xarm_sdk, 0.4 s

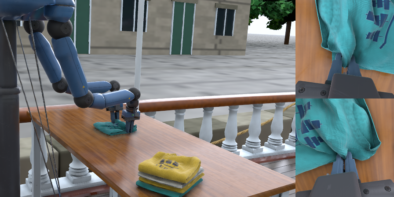R 528 -107 17, 1 18 -98, 100 -1 1, 8. L 524 61 19, -4 -21 -98, -100 2 3, 16. Base. Camera -477 -1854 612, 53 83 -20, 85 -53 6
right.set_servo_cartesian([527.5, -106.6, 17.4, 179.5, -10.3, 89.5])
right.set_gripper_position(73)
left.set_servo_cartesian([524.4, 61.2, 19.5, 178.2, -12.3, -90.9])
left.set_gripper_position(149)
base.move(0.0, 0.0, 0.0)

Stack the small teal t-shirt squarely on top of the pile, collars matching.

right.set_servo_cartesian([525.4, -106.6, 10.2, 180.1, -9.8, 89.4])
right.set_gripper_position(66)
left.set_servo_cartesian([520.7, 62.2, 13.8, 178.0, -12.2, -90.9])
left.set_gripper_position(59)
